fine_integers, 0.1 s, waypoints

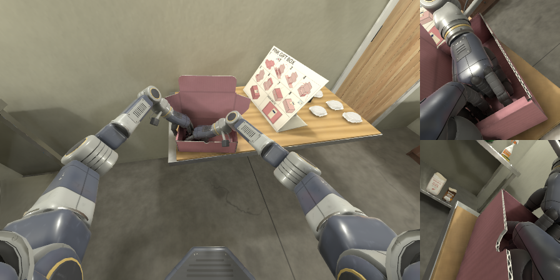R 599 66 762, 3 31 -95, 8 95 31, 0, tips 33 78 94, 29 115 119, 5 40 64, -10 38 59, -22 38 55. L 630 132 802, -1 6 -100, -6 100 6, 27, tips 15 -25 124, 20 -66 125, 4 -67 124, -13 -68 121, -28 -69 109. Base. Head 0 49. Camera 113 1 1365, 66 0 -75, 0 -100 0
59931,6567,76159,1247,30872,4882,0,3311,7824,9425,2911,11479,11948,534,4003,6425,-962,3781,5886,-2210,3780,5460,63016,13237,80155,936,-31343,-875,2690,1505,-2490,12379,1989,-6649,12534,352,-6710,12416,-1269,-6786,12107,-2832,-6904,10886,0,0,0,-8,8515

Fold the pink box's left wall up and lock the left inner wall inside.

59943,6588,76286,1333,30853,4773,0,3326,7850,9444,2918,11437,11921,532,4034,6427,-963,3714,5886,-2157,3746,5494,62838,13219,83172,943,-31343,-885,3474,1523,-2109,12373,2087,-7036,12479,351,-6997,12511,-1268,-7074,12129,-2781,-7360,10884,-1,-11,-2,89,8515
